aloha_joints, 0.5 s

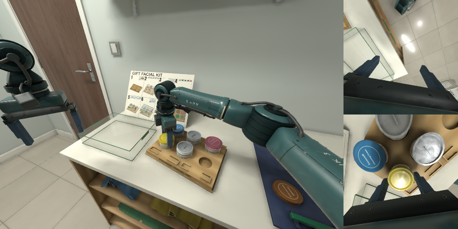R joints 92 3 -84 64 -91 96 132, 521 27 60, 1 0 -100, -94 -33 -1, 69. L joints 143 65 -126 105 -67 98 -115, 398 350 175, 0 0 -100, -50 87 0, 110. Torso joints 246. Base. Camera 118 1 400, 87 1 -49, 1 -100 0
[2.504, 1.135, -2.200, 1.833, -1.166, 1.718, -2.012, 1.00, 1.608, 0.050, -1.471, 1.122, -1.591, 1.677, 2.303, 0.62, 0.246, 0.000, 0.000, 0.000]

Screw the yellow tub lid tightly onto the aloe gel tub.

[2.502, 1.130, -2.200, 1.827, -1.165, 1.718, -2.014, 1.00, 1.586, 0.053, -1.477, 1.122, -1.600, 1.659, 2.853, 0.52, 0.246, 0.000, 0.000, 0.000]
